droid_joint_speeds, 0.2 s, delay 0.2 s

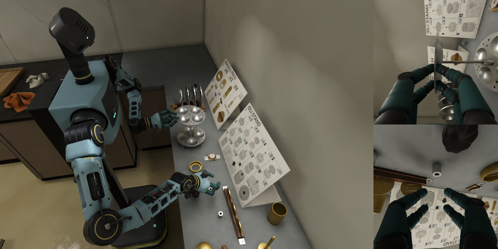R joints 10 63 -42 111 34 -31 -63, 504 -247 85, 66 30 -69, -41 91 0, 30, tips 19 -23 131, 19 23 131, -19 23 131, -19 -23 131. L joints 20 37 -91 124 110 98 -87, 381 108 200, 99 14 0, 0 0 -100, 0, tips 19 5 130, 19 -7 130, -19 -7 131, -19 6 130. Torso joints 830. Base. Camera 349 -734 945, 8 72 -69, 99 -15 -5

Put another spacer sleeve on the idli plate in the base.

[0.00, 0.00, 0.00, 0.00, 0.00, 0.00, 0.00, 0.73, 0.000, 0.000, 0.000, 0.000, 0.000, 0.000, 0.000, 0.000, 0.000, 0.000, 0.000, 0.000, -0.01, 0.00, 0.00, -0.01, -0.01, 0.00, 0.01, 1.00, 0.000, 0.000, 0.000, 0.000, 0.000, 0.000, 0.000, 0.000, 0.000, 0.000, 0.000, 0.000, 0.000, 0.000, 0.000, 0.00]
